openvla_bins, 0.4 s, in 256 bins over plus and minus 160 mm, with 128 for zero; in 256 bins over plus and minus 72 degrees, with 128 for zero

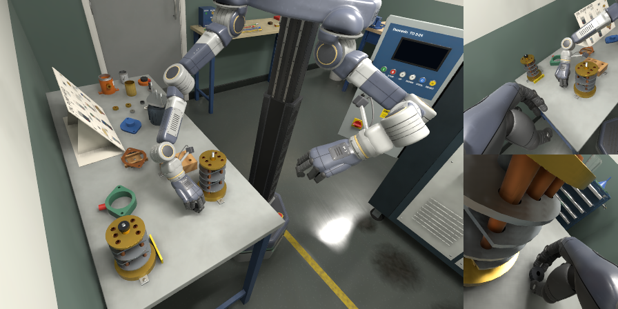R -141 190 945, -5 76 64, 81 40 -42, 20, tips 15 29 125, 24 64 125, 6 64 125, -10 40 59, -21 39 54. L 210 41 680, -16 48 86, 97 -10 23, 28, tips 15 -25 125, 24 -68 126, 6 -69 126, -10 -40 66, -22 -39 60. Base. Camera 1613, 8 -75 -66

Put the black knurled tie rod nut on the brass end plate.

135 82 94 129 127 129 13 129 125 129 128 128 128 128 129 128 127 129 127 128 129 127 128 128 128 128 128 128 76 128 128 128 128 128 128 128 128 128 128 128 128 128 128 128 128 128 128
